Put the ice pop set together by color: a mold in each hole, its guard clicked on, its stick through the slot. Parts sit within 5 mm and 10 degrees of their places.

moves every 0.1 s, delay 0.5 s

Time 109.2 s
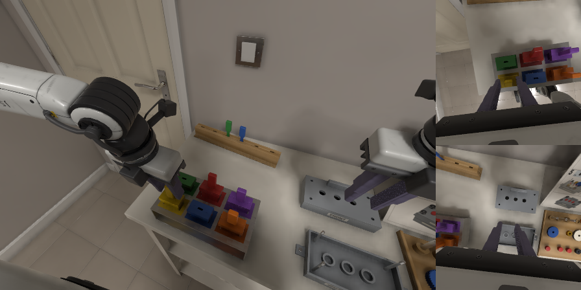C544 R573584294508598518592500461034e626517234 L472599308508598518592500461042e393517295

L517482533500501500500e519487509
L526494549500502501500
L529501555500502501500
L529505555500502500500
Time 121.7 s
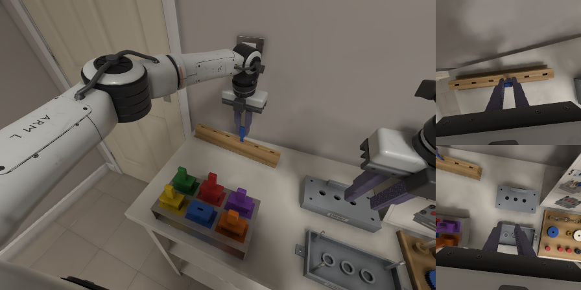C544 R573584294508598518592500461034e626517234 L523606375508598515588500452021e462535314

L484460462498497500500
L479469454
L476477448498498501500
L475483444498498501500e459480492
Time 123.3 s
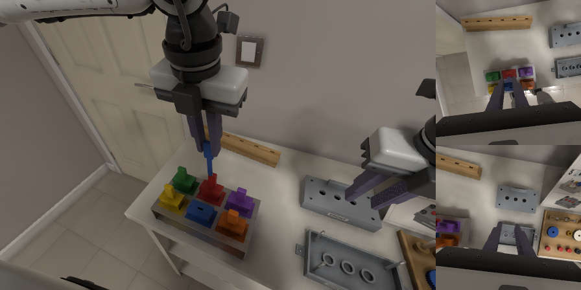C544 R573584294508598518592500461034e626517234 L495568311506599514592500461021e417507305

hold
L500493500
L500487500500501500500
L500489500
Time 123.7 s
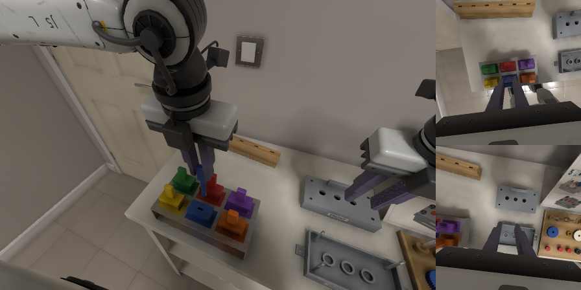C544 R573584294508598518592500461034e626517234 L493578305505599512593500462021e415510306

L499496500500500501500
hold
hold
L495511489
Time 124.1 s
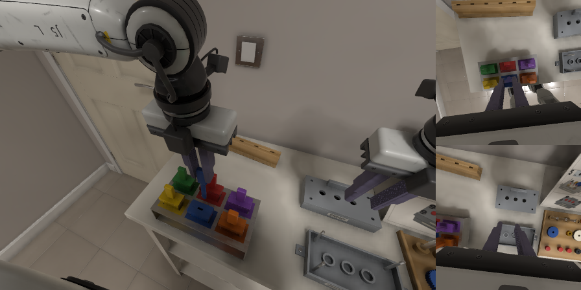C544 R573584294508598518592500461034e626517234 L493579305505599512593500462021e415510306

L491520480
L493516485
L498508495
hold
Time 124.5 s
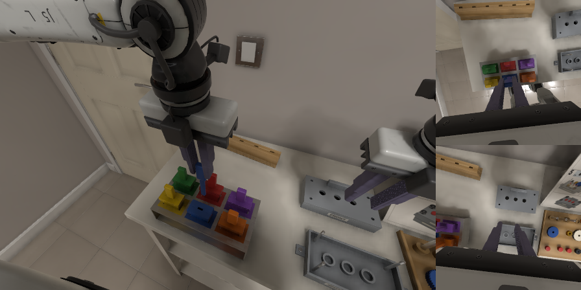C544 R573584294508598518592500461034e626517234 L493575305505599512592500462021e415509305

L501501501
L500501501
L500503501
L500504501
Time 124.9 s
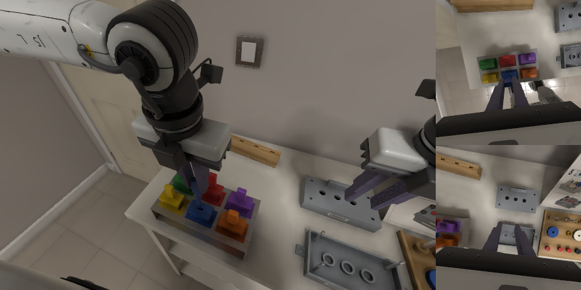C544 R573584294508598518592500461034e626517234 L490581300505599512592501462021e414511306

L501504500
hold
hold
hold
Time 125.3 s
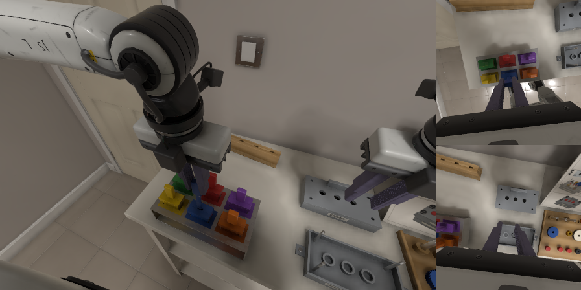C544 R573584294508598518592500461034e626517234 L490582300504599512592500462021e414511306

L499515500e500503501
L499529500
L500532499
L500527500
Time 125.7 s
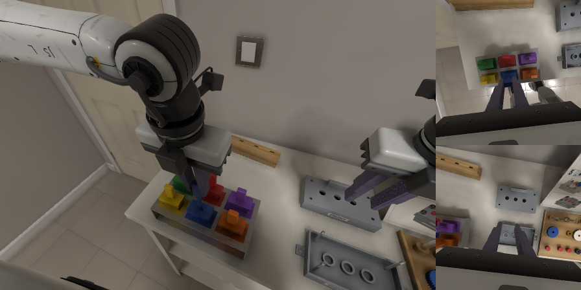C544 R573584294508598518592500461034e626517234 L491584300504599512592500462021e414512306

L500519500
L500511500
L500505500
L500502500
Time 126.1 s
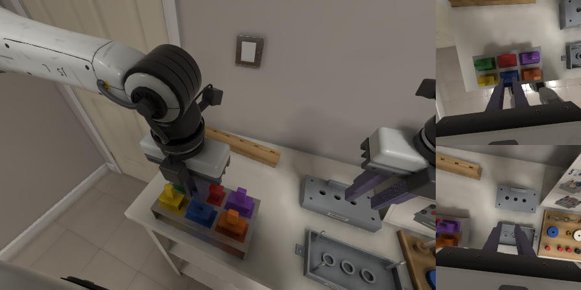C544 R573584294508598518592500461034e626517234 L490591300504599512592501462021e414514307

hold
hold
L500500500
hold
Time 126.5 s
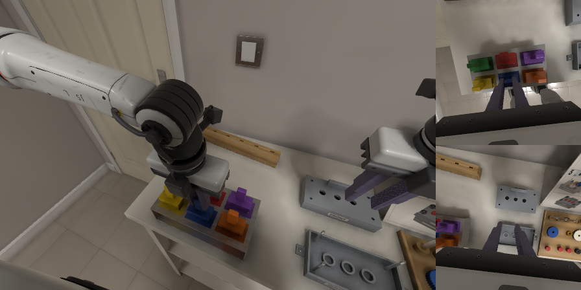C544 R573584294508598518592500461034e626517234 L490598300505599512592500461021e415518309

hold
hold
L500500501500500500517
hold
L500500500
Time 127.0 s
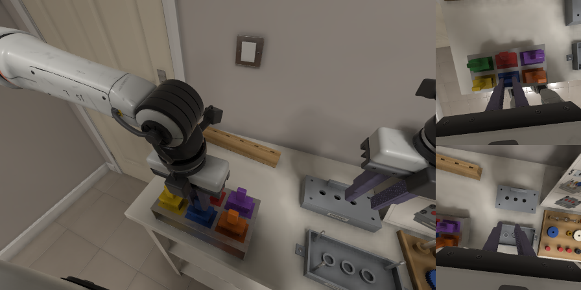C544 R573584294508598518592500461034e626517234 L490598300504599512592501462021e416518309

hold
L500494500
L500479500
L493466501
L479460505
L463462511
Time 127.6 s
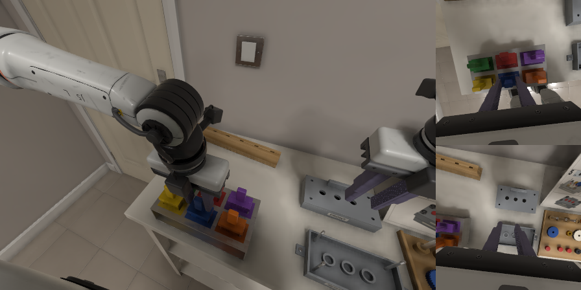C544 R573584294508598518592500461034e626517234 L490598300504599512592501462038e415518309

L450474515e447507469
L449486515e450513468
L460494511
L475499507
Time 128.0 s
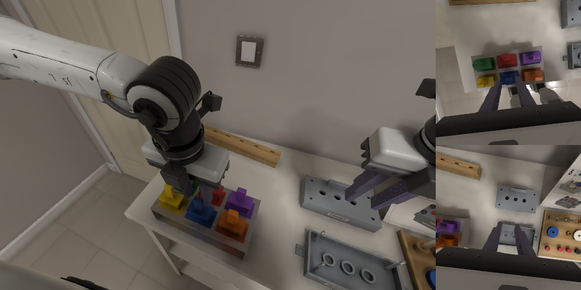C544 R573584294508598518592500461034e626517234 L489590300504599512592501462038e413515307

L489501504
hold
L500500500
hold
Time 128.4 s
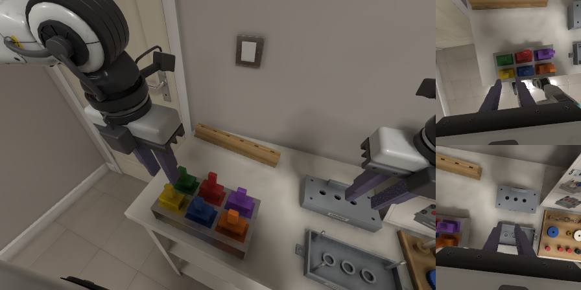C544 R573584294508598518592500461034e626517234 L471578306505599512592500462038e392517295

L506500501499500500534
L522499505496500501500
L538502508492500502500
L549512511489500503500
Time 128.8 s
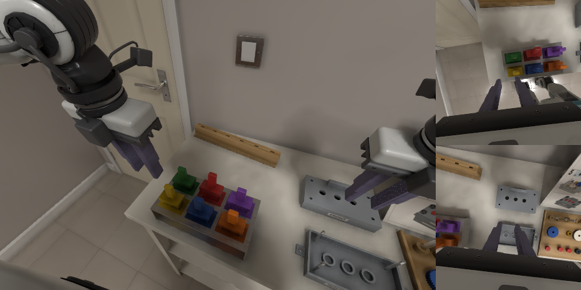C544 R573584294508598518592500461034e626517234 L464578308505599512592500461038e387521290

L552524511488500503500e558497534
L550535510488500502500
L541540508489500502500
L526540505491501502500
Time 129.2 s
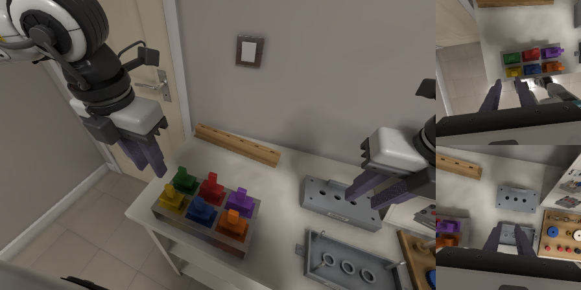C544 R573584294508598518592500461034e626517235 L468577308504599509592500461038e391519294

L512533502494500501500
L504518500
L500505500500500499500
hold
